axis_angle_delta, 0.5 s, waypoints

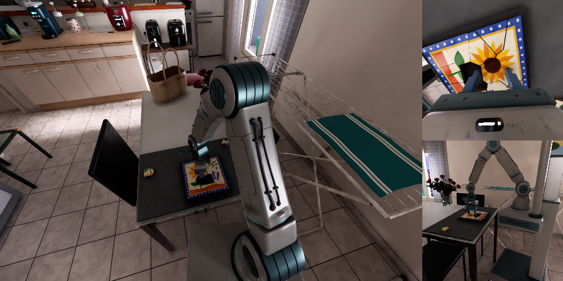R 436 179 798, 0 0 -100, 100 3 0, 58. Base. Camera 3 147 1490, 68 -3 -74, -4 -100 0

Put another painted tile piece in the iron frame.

position: 0.0 0.1 1.2; rotation: 0.31 0.00 -0.95 0.8; gripper: 5.3
base: 0.0 0.0 0.0
